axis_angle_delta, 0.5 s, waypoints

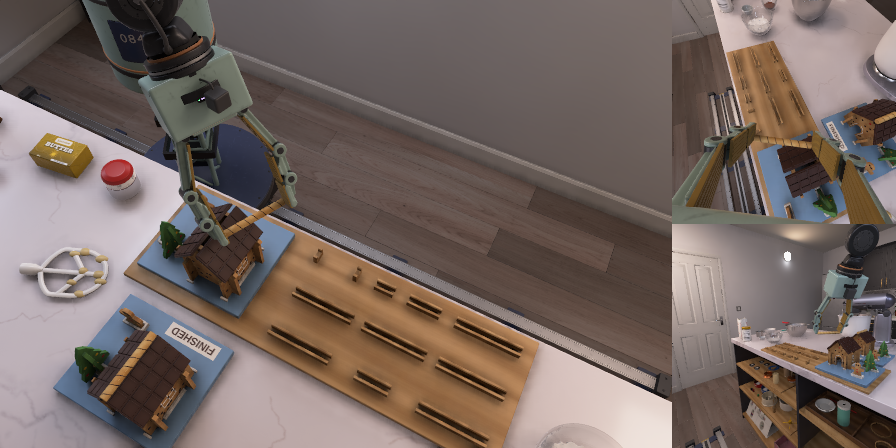R 756 315 188, 38 29 -88, 52 -85 -6, 108. Base. Camera 1246 427 892, -55 2 -84, 4 100 0

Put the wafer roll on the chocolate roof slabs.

position: 0.0 -4.9 1.4; rotation: 0.32 -0.37 0.87 22.2; gripper: 10.8
base: 0.0 0.0 0.0
